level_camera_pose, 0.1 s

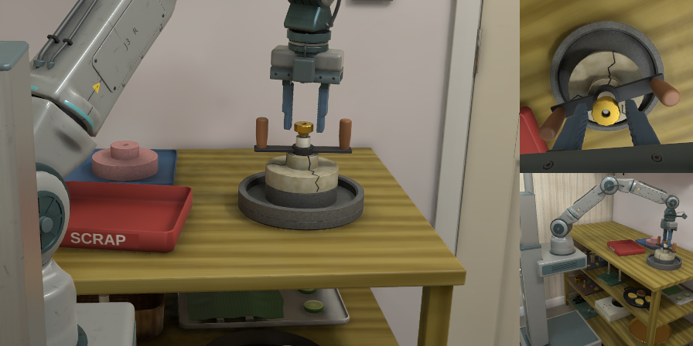R 81 372 1360, -1 100 1, 98 1 -21, 42. Base. Camera 519, 1 32 95, 100 -2 0
R520593590499600501598501479042 B500500500

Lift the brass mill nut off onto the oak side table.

R520593590499600501594501467043
